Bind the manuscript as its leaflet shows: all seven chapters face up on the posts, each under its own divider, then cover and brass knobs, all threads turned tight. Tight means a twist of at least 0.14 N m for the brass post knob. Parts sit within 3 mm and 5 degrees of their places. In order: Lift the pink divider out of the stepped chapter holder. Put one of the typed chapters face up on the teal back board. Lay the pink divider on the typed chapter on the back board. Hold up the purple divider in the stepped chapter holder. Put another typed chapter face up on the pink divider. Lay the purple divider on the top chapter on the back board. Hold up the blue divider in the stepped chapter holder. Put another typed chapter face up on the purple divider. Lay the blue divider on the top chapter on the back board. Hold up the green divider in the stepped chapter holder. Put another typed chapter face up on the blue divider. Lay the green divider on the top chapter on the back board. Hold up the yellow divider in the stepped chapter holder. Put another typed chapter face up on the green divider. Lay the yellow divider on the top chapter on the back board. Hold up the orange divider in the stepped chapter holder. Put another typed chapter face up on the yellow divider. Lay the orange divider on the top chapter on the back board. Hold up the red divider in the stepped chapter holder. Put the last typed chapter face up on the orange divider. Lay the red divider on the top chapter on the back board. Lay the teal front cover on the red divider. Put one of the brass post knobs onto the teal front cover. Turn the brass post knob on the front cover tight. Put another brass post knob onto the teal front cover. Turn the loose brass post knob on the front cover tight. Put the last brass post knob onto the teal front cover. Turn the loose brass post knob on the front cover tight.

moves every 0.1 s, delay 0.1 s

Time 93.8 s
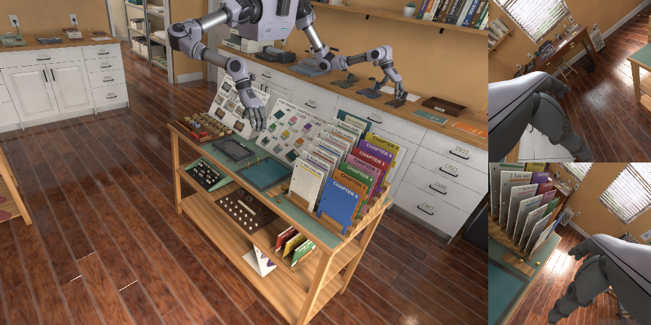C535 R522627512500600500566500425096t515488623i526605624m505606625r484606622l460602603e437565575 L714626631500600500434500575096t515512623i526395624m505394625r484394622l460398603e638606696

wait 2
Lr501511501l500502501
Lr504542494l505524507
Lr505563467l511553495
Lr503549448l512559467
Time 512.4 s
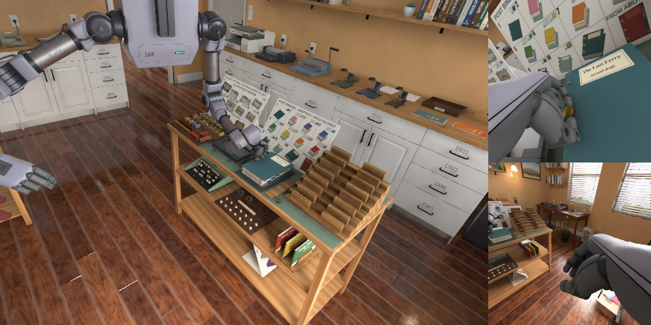C535 R369638410533585541590485459014t515532625i522562625m505561626r489540566l473537560e314588475 L539702556499600501453500412009t516471609i522438610m505457575r489460566l473462560e472638592

L500500500500507500500t501489494i499512493m500500497r500500497l500500497
L500501501500529500500t502483491i498518489
L500501500499550500500t502483491m500500497r500500497l500500497
L500500500500560500500t502487494i499513492m500500497r500500497l500500498
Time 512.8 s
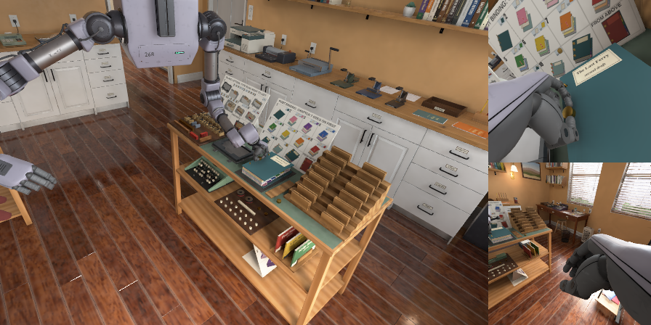C535 R369638409533585541590485460014t515532625i522562625m505561626r489540566l473537560e314588475 L539703556499600501431500427007t515470608i522439609m505457572r489460564l473462557e470638596

L500500501500560500500t503486494i499515492m500500497r500500497l500500498
L500500501499553500500t503484493i499517490m500500497r500500497l500500498
L501500500499546500500t503481491i498518488m500500497r500499497l500499498
L501500500499542500500t503480490i498519487m500500497r500499497l500499498
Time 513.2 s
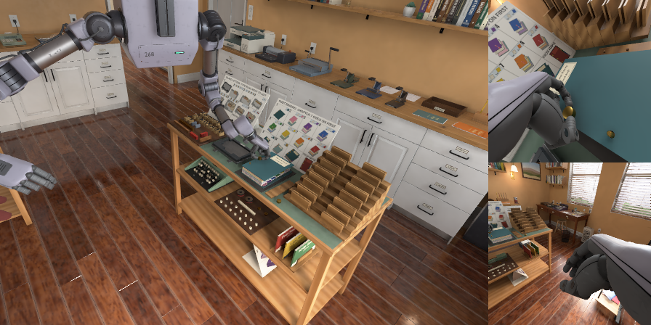C535 R369638410533585541590485460014t515532625i522562625m505561626r489540566l473537560e314588475 L539702556500600501400500499007t515470608i522439610m505456568r489460560l473462554e465632615

L501500500499541500500m500500497l500499498
L501500500500541500500m500500497r500499498l500499498
L501500500500541500500m500499498
L501500500499541501500
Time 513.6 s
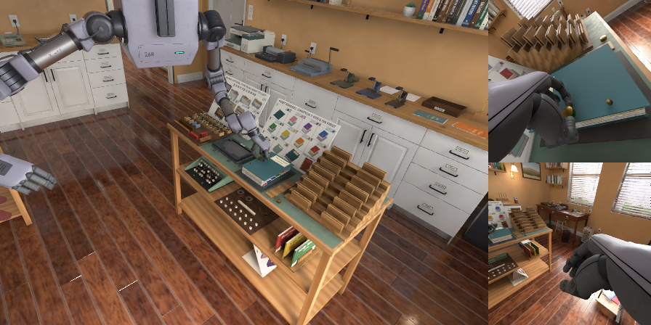C535 R369638410533585541590485460014t515532625i522562625m505561626r489540566l473537560e314588475 L539703556501600501417500555007t515470608i522439610m505456564r488459557l472461552e472625628

L501500500499541501500m500499499r500498499l500499499
L501500500500541500500
L501500499500542500500
L501500499500541501500
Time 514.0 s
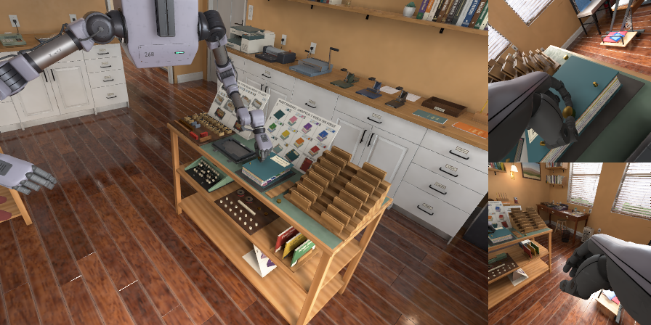C535 R369638410533585541590485460014t515532625i522562625m505561626r489540566l473537560e314588475 L539703556502600500462500593008t515470608i522439610m505455563r488457556l472460551e486618636

L501500499500538501500
L501499499500533501500
L501499499500528501500
L501499499500525501500
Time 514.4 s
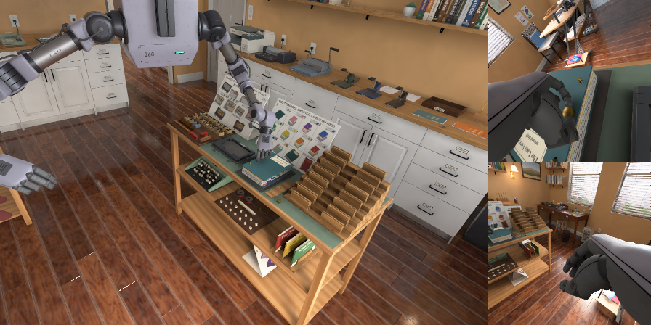C535 R369638410533585541590485460014t515532625i522562625m505561626r489540566l473537560e314588475 L539703556502600500512500599008t515470608i522439610m505455563r488457556l472460551e503611636

L501499499500525501500
L501499498500525501500
L500499498500524501500
L500499498500524501500
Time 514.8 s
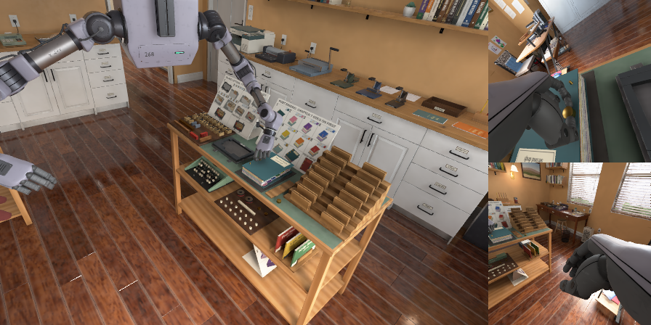C535 R369638410533585541590485460014t515532625i522562625m505561626r489540566l473537560e314588475 L539703556501600499545500589008t515470608i522439610m505455563r488457556l472460551e510611631

L500500498501525500500
L500500498501525500500
L500499498500522500500
L500499498500514501500
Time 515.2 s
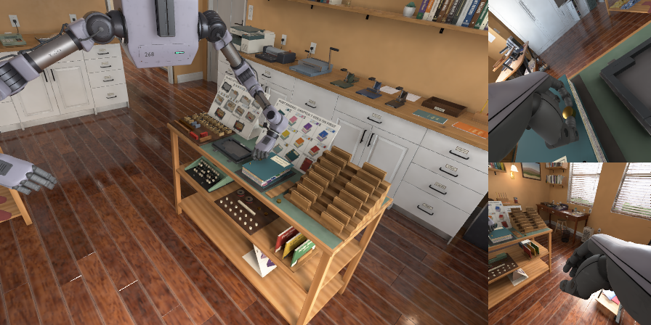C535 R369638410533585541590485460014t515532625i522562625m505561626r489540566l473537560e314588475 L539703556501600499573500569008t515470608i522439610m505455563r488457556l472460551e512615624

L500500498500507501500t502486494i499514492
Lt501497499i500504499
L500499499501502500500t500501500i500499500
L500499499501500500500
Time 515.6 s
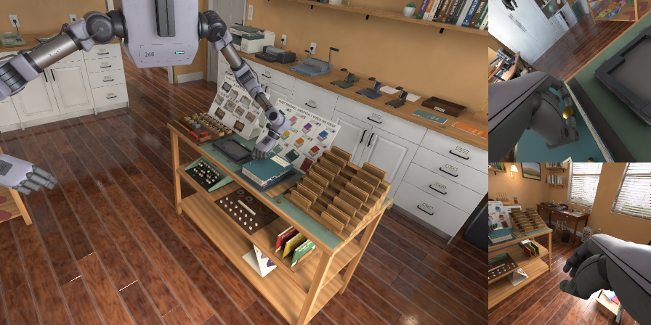C535 R369638410533585541590485460014t515532625i522562625m505561626r489540566l473537560e314588475 L539703555500600499579500561009t516471608i522439610m505455563r488457556l472460551e513617621

L500499499500492500500i500500499
L501499500500470500500i500500499
L501499501500451500500t499502500i500497500
L500499502500446500500t500506500i501492500m500501502r500501502l500501502
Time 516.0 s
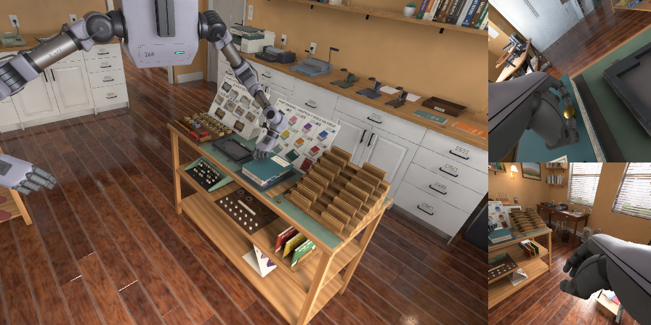C535 R370638409533585541590485459014t515532625i522562625m505561626r489540566l473537560e314588475 L539702555501600500559499581011t515472609i522438609m505455563r488457556l472460551e512615625

L500500501499449500500t500507500i501490500m500501506r500501505l501502505
L499500500499450499500t500503500i500494500m500502507r500501505l501503506
L499500500499452499500i500499500m500501507r500501505l500501505
L499500500499453499500m500500505r500501505l500500504
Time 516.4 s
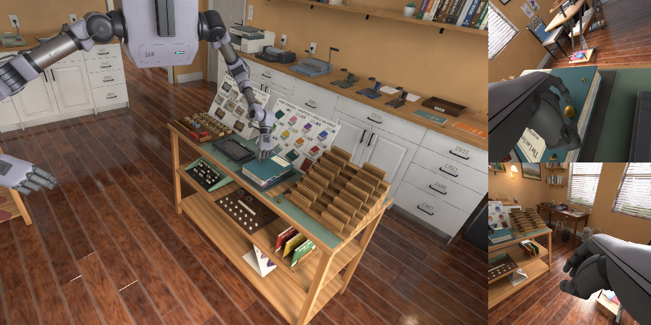C535 R370638410533585541590485459014t515532625i522562625m505561626r489540566l473537560e314588475 L539702556500600501490499600020t515478608i523429609m505457569r488458560l473462556e502612636

L499500500500453499500r500502504
L499500500500453499500m500499502r500501503
L499501500500450499500
L499501501501444499500r500500501
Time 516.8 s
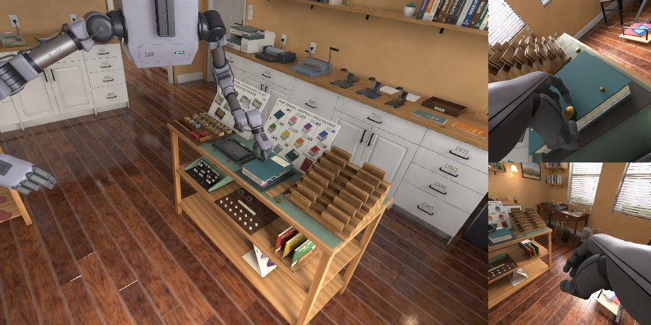C535 R369638410533585541590485459014t515532625i522562625m505561626r489540566l473537560e314588475 L539702556499600500430499571019t515478608i523430609m505456574r489460565l473462559e481620635

L499501500501440499500
L499500500501438498500
L500500500501437498500t501497500i500503500
L499501500501437499500t501496499i500504499r500500499
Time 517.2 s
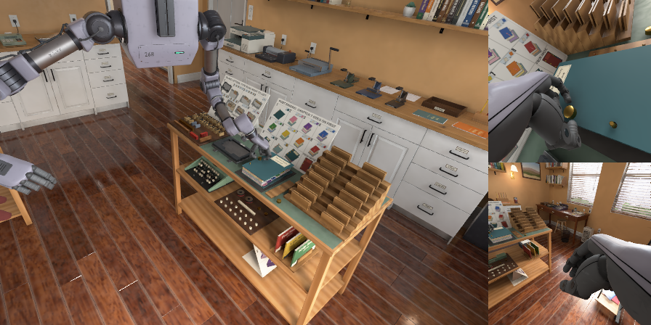C535 R369638410533585541590485459014t515532625i522562625m505561626r489540566l473537560e314588475 L539702556499600500400499494019t515477608i523430609m505456574r489460566l473462559e466630620

L499501499501441500500t500499500i500501500r500501500
L499501499502448500500t500499500i500502500
L500500500502459500500t500494498i499507497m500500498r500500498l500500498
L499500500502471501500t499500500i500500501m500501500r500499500l500501500
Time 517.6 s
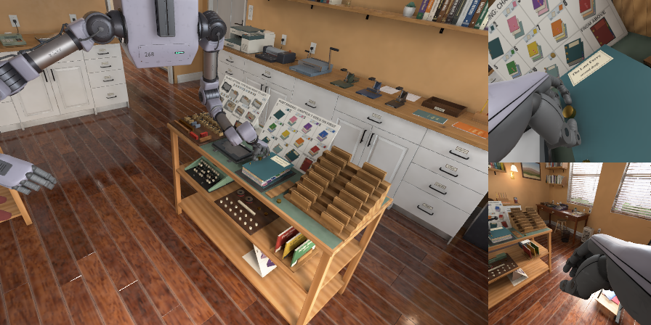C535 R369638409533585541590485459014t515532625i522562625m505561626r489540566l473537560e314588475 L539703556500600499434500425015t516474608i523433609m505456574r489460566l473462559e467637599

L499500500501482501500t500496499i500504499m500500499r500499500
L499500500501490501500t501490497i499510496m500500498r500500498l500500499
Lt503481492i499518490m500500497r500500497l500500497
Lt503482492i499517490m500500497r500500497
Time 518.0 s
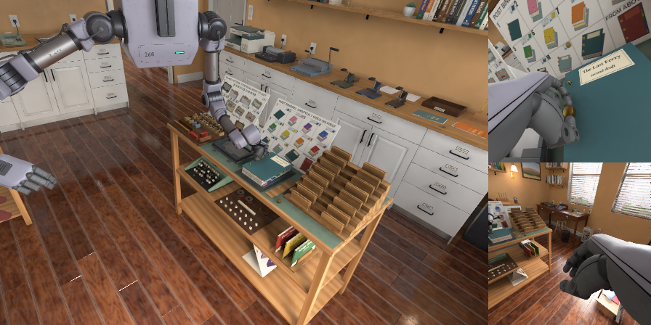C535 R370638409533585541590485460014t515532625i522562625m505561626r489540566l473537560e314588475 L538703556499600500453500412007t515469607i522438608m505456572r489460564l473462558e472638593

L500500500500500500500t503481491i499518490m500500497r500500497l500500498
Lt502484493i499515492m500500497r500500497l500500498
Lt502490496i499511495m500500497l500500498
L500501500500504500500t501493497i499508496m500500497r500499497l500499498
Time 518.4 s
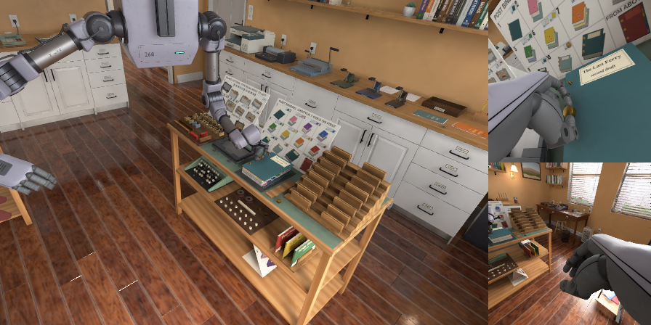C535 R369638409533585541590485459014t515532625i522562625m505561626r489540566l473537560e314588475 L538702556499600500453500412006t515468607i522438608m505456568r489460560l473463555e472638592

L500501500500513500500m500500497l500499498
L499501501500521500500m500500497r500499497l500499498
L499500501500524500500
L500500501500525500500t501490496i499510495m500499498r500499499l500499499
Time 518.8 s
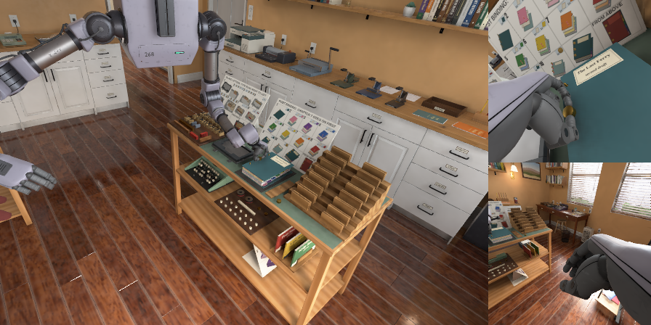C535 R369638409533585541590485460014t515532625i522562625m505561626r489540566l473537560e314588475 L538703556500600501436500424007t516469607i522438608m505456564r488458557l473462552e470638595

L500500501499524500500t501488495i499512494l500499499
L500500501499521500500t501486494i499514493m500499499l500499499
L500500500500515500500t502484493i499516491l500499499
L500500500500511500500t502482492i499517490
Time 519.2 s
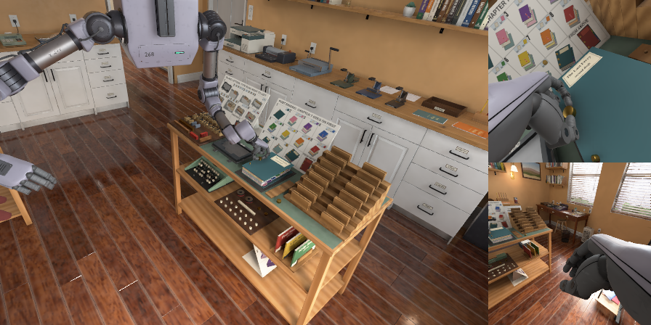C535 R369638410533585541590485460014t515532625i522562625m505561626r489540566l473537560e314588475 L539702556500600501415500447007t516469607i522439608m505455563r488458556l472460551e466636603

L500500500499509500500t502481491i498518489
L500500501499508500500t502479490i498520488
L500500501500508500500
L500501501500511500500
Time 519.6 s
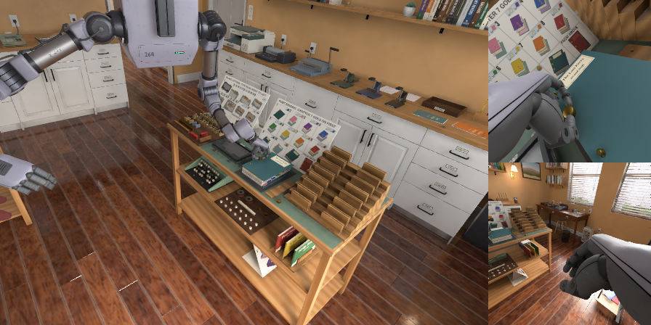C535 R369638409533585541590485459014t515532625i522562625m505561626r489540566l473537560e314588475 L539702556500600500410500457007t516468607i522439609m505455562r488458556l472460551e465635606

L500501501500517500500
L500501501500522500500
L500501501500524500500
L500501501500524501500
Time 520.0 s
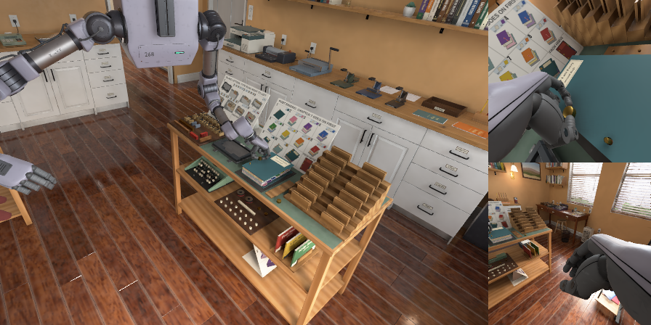C535 R369638409533585541590485460014t515532625i522562625m505561626r489540566l473537560e314588475 L539702556501600501401501483007t515468607i522439609m505455562r488458556l472460551e464633612

L500501501500524501500
L500501501499521501500
L500501501499515500500
L500501501500511500500
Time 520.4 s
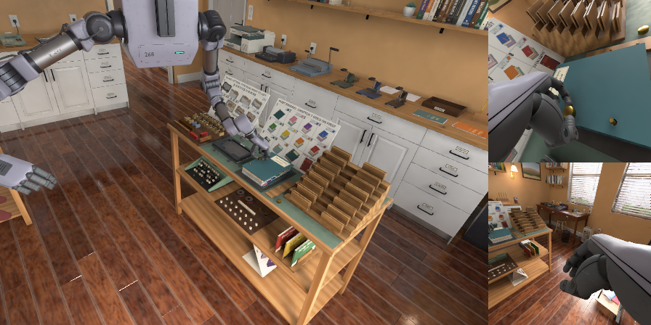C535 R369638409533585541590485460014t515532625i522562625m505561626r489540566l473537560e314588475 L539702556501600501401500514007t515468607i522439609m505455562r488458556l472460551e466629620

L500501501500509501500
L500501501500508501500
L500501501500508500500
L500501501500511500500
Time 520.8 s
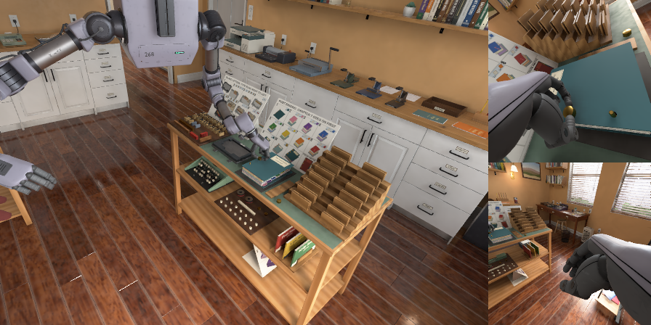C535 R369638409533585541590485460014t515532625i522562625m505561626r489540566l473537560e314588475 L539702556501600501404501527007t515468607i522439609m505455562r488458556l472460551e468628624

L501501500500517501500
L501501500500522501500
L501500501500524501500
L501500501500524500500
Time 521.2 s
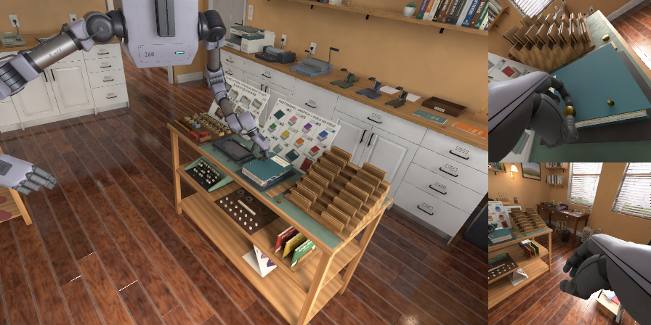C535 R369638410533585541590485460014t515532625i522562625m505561626r489540566l473537560e314588475 L539702556501600501414500550007t515468607i522439609m505455562r488458556l472460551e471625628

L501501500500524500500
L501501500500525501500
L501500500500525501500
L501500500500525501500
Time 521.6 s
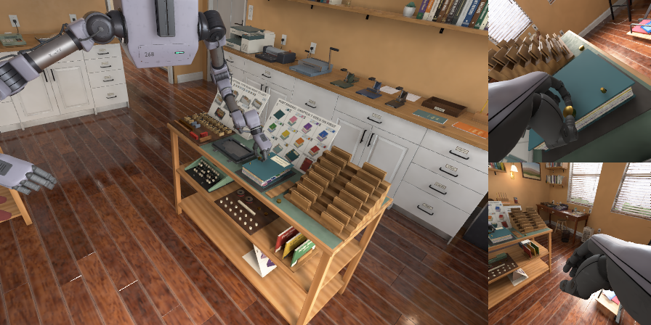C535 R369638409533585541590485460014t515532625i522562625m505561626r489540566l473537560e314588475 L539702556501600500436500577007t515469607i522439609m505455562r488458556l472460551e478621633

L501501500500524500500
L501500500500524500500
L501500500500525501500
L501500499501521501500
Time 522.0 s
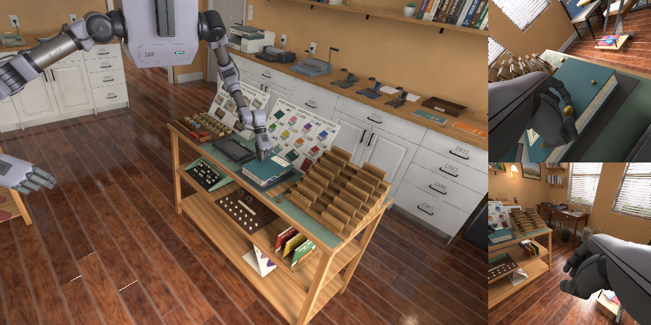C535 R369638409533585541590485460014t515532625i522562625m505561626r489540566l473537560e314588475 L539702556501600500466501594007t515468607i522439609m505455562r488458556l472460551e488616637

L501500499501516501500
L500500499500511500500
L501500500500509500500
L500500499500508501500
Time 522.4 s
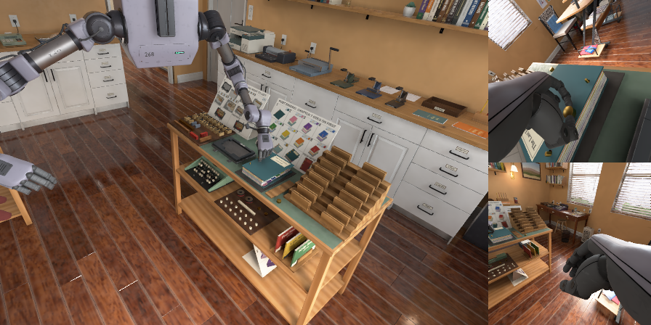C535 R370638410533585541590485460014t515532625i522562625m505561626r489540566l473537560e314588475 L539702556501600499486501599007t515469607i522439609m505455562r488458556l472460551e497613637

L501500499500508501500
L501500499500508500500
L500500499501508500500
L501500499501509500500
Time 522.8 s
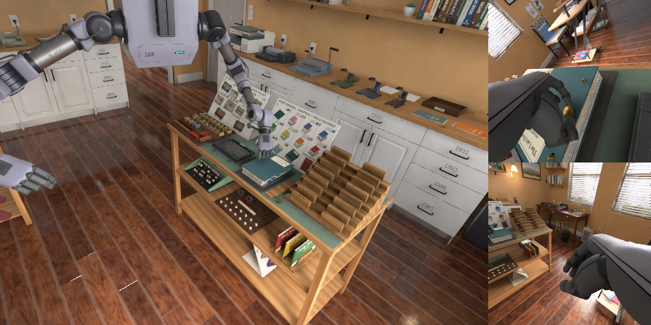C535 R369638410533585541590485460014t515532625i522562625m505561626r489540566l473537560e314588475 L539702556501600499497501600007t515469608i522439609m505455562r488458556l472460551e500612637

L501500499500509500500
L500500499500508500500
L501500499501508500500
L501500499501511501500
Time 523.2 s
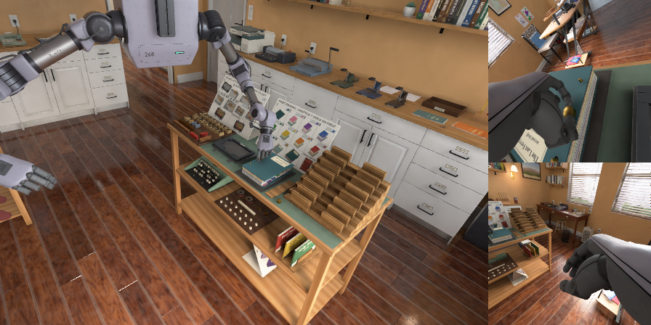C535 R369638410533585541590485460014t515532625i522562625m505561626r489540566l473537560e314588475 L539702556501600499509501600007t515469608i522439609m505455562r488458556l472460551e504611636

L501500499500517500500
L500500499500523500500
L500500499501524500500
L500500499501524500500
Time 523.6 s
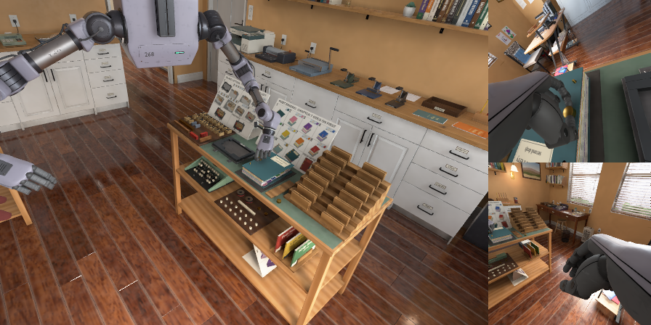C535 R369638410533585541590485460014t515532625i522562625m505561626r489540566l473537560e314588475 L539702556501600499535500594007t515469608i522439609m505455562r488458556l472460551e509610633

L500501499500524500500
L500501499500525501500
L500500499501525501500
L499501499501521500500
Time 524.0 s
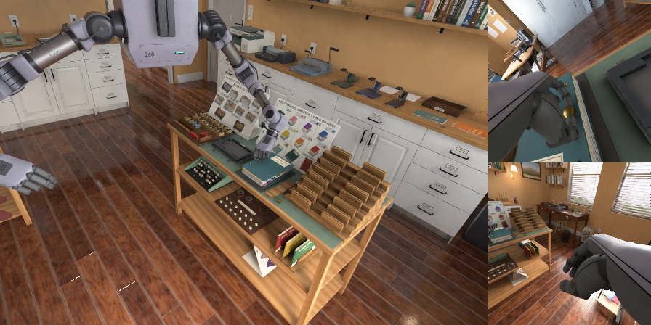C535 R370638410533585541590485460014t515532625i522562625m505561626r489540566l473537560e314588475 L539702556501600499561501580007t517469608i522439609m505455562r488458556l472460551e512613627

L500500500500491500500
hold
hold
hold
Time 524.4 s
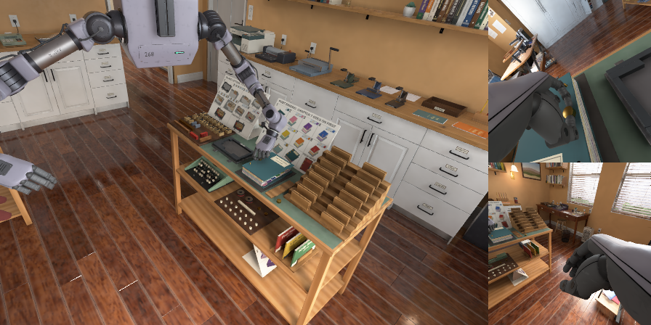C535 R369638410533585541590485459014t515532625i522562625m505561626r489540566l473537560e314588475 L539702556500600499561501579007t515469608i522438610m505455562r488458556l472460551e512613627

hold
L500500499500500500500
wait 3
L500500500500500500500
hold
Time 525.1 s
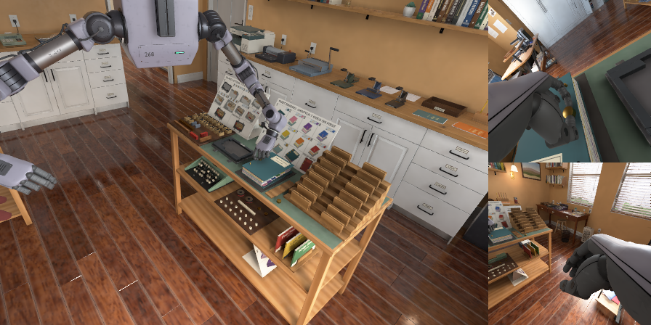C535 R369638410533585541590485459014t515532625i522562625m505561626r489540566l473537560e314588475 L539702556500600499561501579007t515469608i522439610m505455562r488458556l472460551e512613627

hold
hold
L500500499501502500500t502485494i499515491
L501500498t501496499i500505498
Lt500501500i500499500
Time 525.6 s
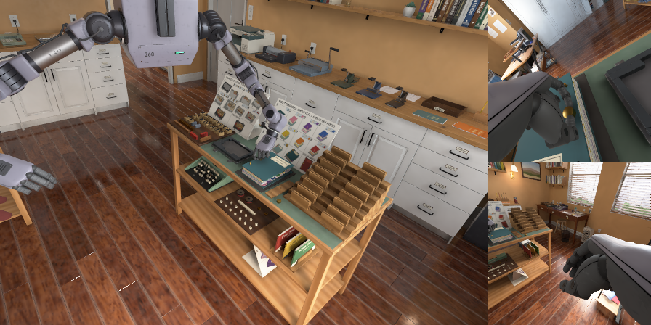C535 R369638410533585541590485459014t515532625i522562625m505561626r489540566l473537560e314588475 L539702556500600499561501579007t515469608i522439610m505455562r488458556l472460551e512613627

L501500498501496500500i500499500
L501500499501477500500
L500501500501457500500t499500500
L499501502500449499500t499502500i500497500
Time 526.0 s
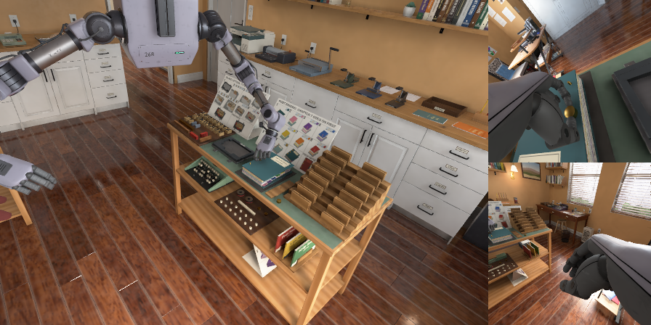C535 R370638409533585541590485459014t515532625i522562625m505561626r489540566l473537560e314588475 L540702555500600501543499590010t516471609i522437610m505455562r488458556l472460551e511612629

L499500501499450499500t500506500i501493500m500501503r500501502l500501502
L500499500499453499500t501507500i501491500m500501507r500501505l501502505
L500500500499454499500t500504500i500495500m500502507r500502506l501502506
L499500500499453499500t500501500i500499500m500500506r500501506l500501505
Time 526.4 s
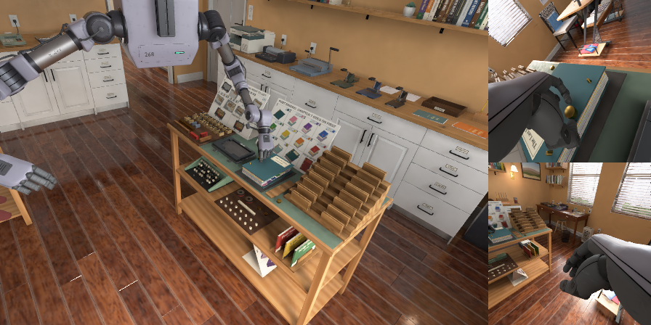C535 R370638410533585541590485459014t515532625i522562625m505561626r489540566l473537560e314588475 L540702556499600501475499597019t515477608i523429610m505456567r488459560l473462554e497613637

L498500500500452499500m500500505r500501505l500500504
L499501500500451499500
L499501500500448499500
L499501501501444499500m500500501
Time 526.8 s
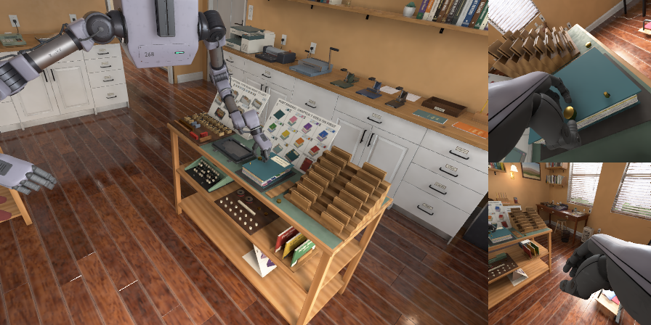C535 R369638410533585541590485459014t515532625i522562625m505561626r489540566l473537560e314588475 L539702556499600500425499566019t515477608i523429610m505457573r489460565l473462559e477622632

L499500501501443499500
L500500500501443499500i500501500
L500500500501443499500
L499501500502443500500t501494498i500507497m500500499r500500499l500500499
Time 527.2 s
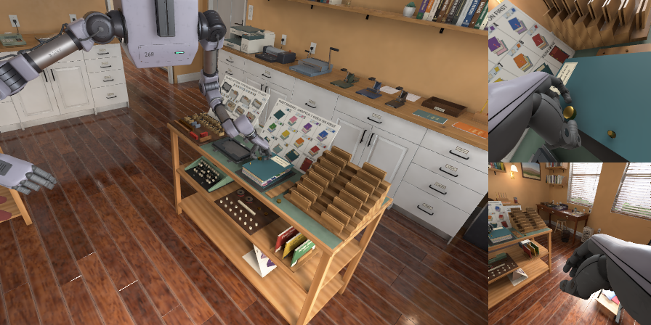C535 R369638410533585541590485459014t515532625i522562625m505561626r489540566l473537560e314588475 L539702556499600499402499481019t515477608i523430610m505457574r489460566l473462559e465631616

L499502500502448500500t500498500i500502500m500500501r500500501l500501500
L499502500502455500500t501496499i500504499m500500499r500500499
L499501500502465500500t500503501i500498501m500500501r500500501l500500501
L499500500501476500500t500501500i500501500
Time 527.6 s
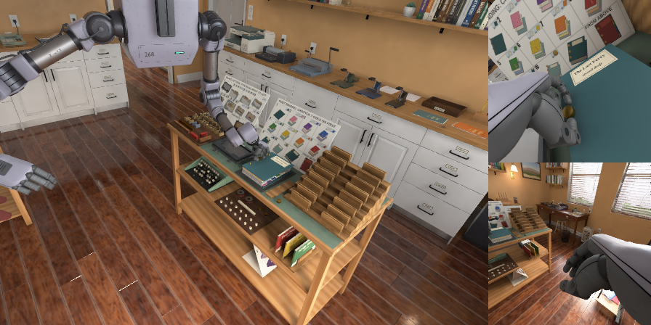C535 R369638409533585541590485459014t515532625i522562625m505561626r489540566l473537560e314588475 L539703556500600499437500422013t516473608i523434609m505457574r489460565l473463559e469637598

L500500500501486501500t500494499i499507498m500500498r500500499l500500499
L500500501501493501500t500499500i500502500m500499500r500499500l500501500
Lt500497501i500503501r500500501l500500501
Lt500498500i500502500m500500501r500500501l500500501
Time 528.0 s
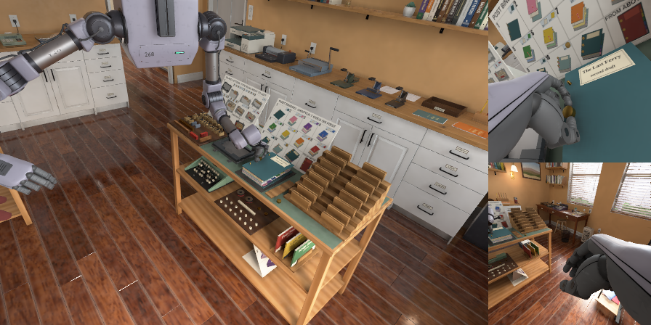C535 R370638409533585541590485459014t515532625i522562625m505561626r489540566l473537560e314588475 L539703556500600500452500412009t516471608i522438608m505456573r489460565l473463559e472638592

Lt501489496i499511495m500500498r500500498l500499498
Lt502485493i499514492m500500497r500500497
Lm500500497r500500497l500500497
L500500500500503500500t502485494i499514493m500500497r500500497l500500498
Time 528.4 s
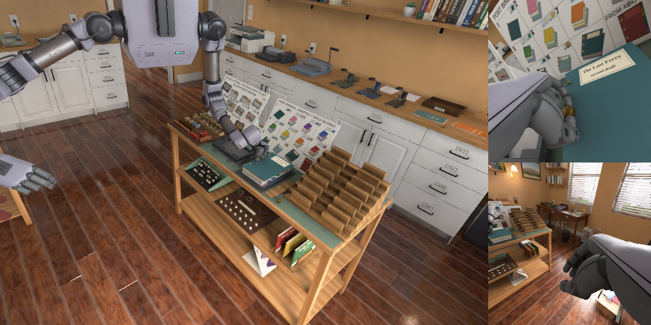C535 R369638409533585541590485459014t515532625i522562625m505561626r489540566l473537560e314588475 L539703556500600500452500412007t516469607i522439609m505456572r489460564l473462558e472638592

L500500500500507500500i499515492m500500497r500500497l500500498
L500500500500509500500m500500497r500500497l500500498
L500500500499510500500t502483492i499516491m500500497r500500497l500500498
L500500500499510500500t502481491i499518489m500500497r500499497l500499498
